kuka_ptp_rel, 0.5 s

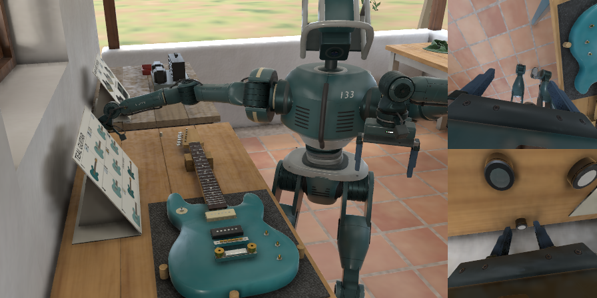R joints 109 116 -115 51 -78 46 -21, 144 -874 25, 40 -42 -81, 74 68 2, 45. L joints 119 47 -95 114 -65 97 -113, 378 176 245, 0 0 -100, 0 -100 0, 110. Torso joints 342. Base. Camera 1404 114 745, -86 -29 -42, -32 95 -2

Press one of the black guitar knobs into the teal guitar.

R: PTP_REL {A1 0.70, A2 -0.01, A3 -1.21, A4 -0.31, A5 0.47, A6 -0.61, A7 -0.43}
R: GRIP(5.4)
